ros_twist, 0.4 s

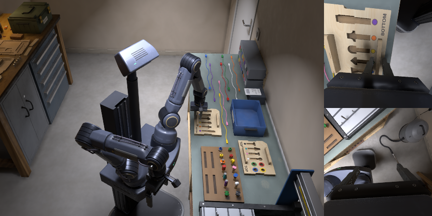R 312 -318 358, 0 0 -100, 0 -100 0, 110. L 119 492 46, 0 0 -100, -89 -45 0, 24. Base. Camera 685 -892 1426, -39 64 -66, 85 52 0

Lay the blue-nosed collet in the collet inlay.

right_twist: {linear: {x: 0.000, y: 0.000, z: 0.000}, angular: {x: 0.00, y: 0.00, z: 0.00}}
right_gripper: {position: 0.110}
left_twist: {linear: {x: 0.063, y: -0.049, z: 0.101}, angular: {x: 0.00, y: 0.00, z: 0.00}}
left_gripper: {position: 0.036}
cmd_vel: {linear: {x: 0.000, y: 0.000}, angular: {z: 0.000}}
